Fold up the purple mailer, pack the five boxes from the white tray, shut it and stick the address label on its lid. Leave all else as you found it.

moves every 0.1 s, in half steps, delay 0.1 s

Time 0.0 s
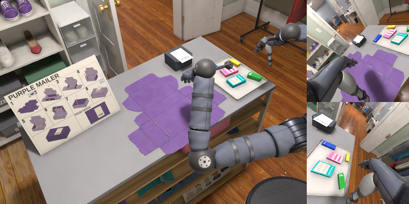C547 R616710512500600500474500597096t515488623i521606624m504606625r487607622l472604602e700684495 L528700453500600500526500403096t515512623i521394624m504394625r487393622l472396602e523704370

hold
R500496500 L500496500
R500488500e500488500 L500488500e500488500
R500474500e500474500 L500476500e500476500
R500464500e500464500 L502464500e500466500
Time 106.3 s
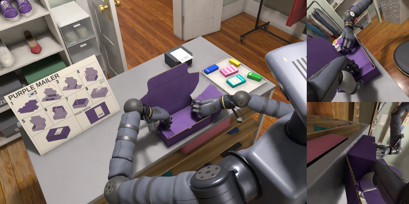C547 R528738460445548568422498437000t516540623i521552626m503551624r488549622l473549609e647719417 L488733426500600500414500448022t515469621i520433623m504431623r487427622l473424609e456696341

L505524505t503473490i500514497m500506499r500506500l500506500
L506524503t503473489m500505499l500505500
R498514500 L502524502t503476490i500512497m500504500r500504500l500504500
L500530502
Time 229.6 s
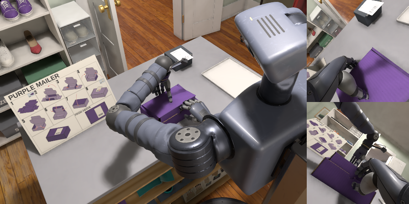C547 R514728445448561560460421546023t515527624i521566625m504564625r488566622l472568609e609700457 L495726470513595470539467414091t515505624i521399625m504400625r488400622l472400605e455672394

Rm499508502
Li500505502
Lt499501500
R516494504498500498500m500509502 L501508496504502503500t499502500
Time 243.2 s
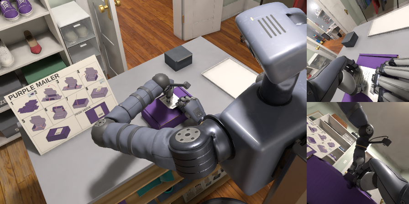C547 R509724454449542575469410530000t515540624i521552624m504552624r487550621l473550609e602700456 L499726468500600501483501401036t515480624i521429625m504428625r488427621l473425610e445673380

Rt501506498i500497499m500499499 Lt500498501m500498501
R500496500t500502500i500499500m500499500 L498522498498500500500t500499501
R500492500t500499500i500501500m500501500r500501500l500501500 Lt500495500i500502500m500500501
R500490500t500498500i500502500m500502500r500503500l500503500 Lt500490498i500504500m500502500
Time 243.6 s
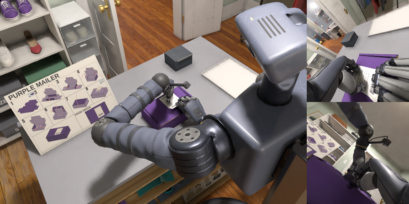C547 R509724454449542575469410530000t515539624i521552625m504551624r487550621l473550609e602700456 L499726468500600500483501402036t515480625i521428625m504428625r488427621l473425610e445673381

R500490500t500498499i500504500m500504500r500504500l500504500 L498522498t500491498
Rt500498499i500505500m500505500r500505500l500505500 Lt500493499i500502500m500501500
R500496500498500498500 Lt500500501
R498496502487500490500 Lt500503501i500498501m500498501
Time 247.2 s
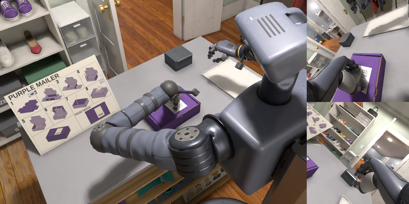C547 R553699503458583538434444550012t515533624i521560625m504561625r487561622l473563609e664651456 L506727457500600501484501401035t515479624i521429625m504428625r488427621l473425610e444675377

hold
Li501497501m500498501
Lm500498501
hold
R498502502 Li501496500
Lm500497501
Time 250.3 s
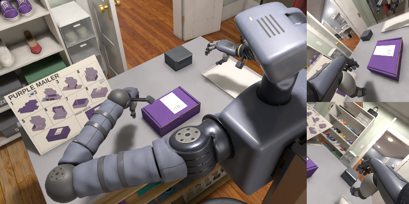C547 R553699503458583537434444550052t515513624i521580625m504580626r487580622l473583609e664651456 L463700432500599513492513401068t515495624i521412626m504412625r488411621l473409609e429654328

L502500498
hold
hold
hold
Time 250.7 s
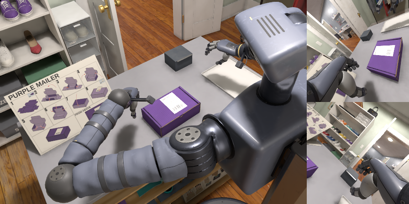C547 R552699503458583537434444550052t515513624i521580625m504580626r487580622l473583609e665651456 L463700432500599513492513401068t515495624i521412626m504412625r488411621l473409609e429654327

hold
hold
hold
hold
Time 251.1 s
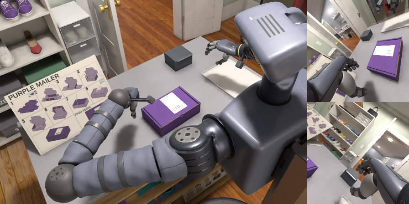C547 R552699503458583537434444550052t515513624i521580625m504580626r487580622l473583609e665651456 L463700432500599513492513401068t515495624i521412626m504412625r488411621l473409609e429654327

hold
hold
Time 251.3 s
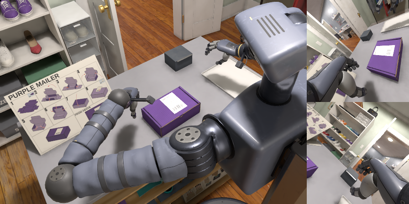C547 R552699503458583537434444550052t515513624i521580625m504580626r487580622l473583609e665651456 L463700432500599513492513401068t515495624i521412626m504412625r488411621l473409609e429654327

hold
hold
L500500500
done
